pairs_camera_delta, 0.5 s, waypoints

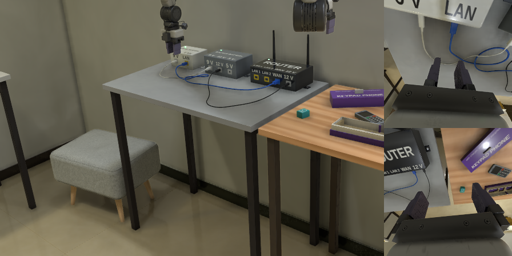R 458 -365 1894, 8 91 41, 73 22 -65, 94. L -83 -354 2378, 7 91 40, 72 23 -66, 32. Base. Camera 741, -8 -91 -40

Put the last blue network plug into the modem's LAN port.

R: position x=+1 y=-1 z=+0 rotation rx=+0.0 ry=+0.0 rz=+0.0 | L: position x=-23 y=-19 z=-32 rotation rx=-0.6 ry=+0.1 rz=+0.0 | base forward=+0 left=+0 turn_left=-0.1
